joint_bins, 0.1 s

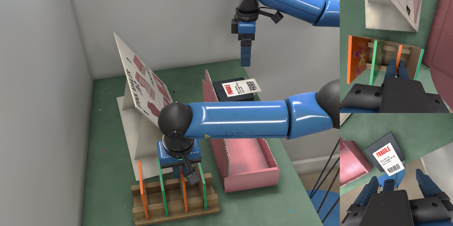R joints -2 -2 115 0 -114 2, 413 -206 191, 0 0 -100, 0 -100 0, 94. L joints 9 18 75 15 -91 -80, 558 232 114, 8 -25 -97, -95 -31 0, 10. Torso joints 820. Base. Camera 404 831 815, 20 -74 -64, -98 -18 -10

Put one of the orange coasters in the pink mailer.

128 128 128 128 128 128 255 128 128 134 128 122 130 0 128 128 128 128
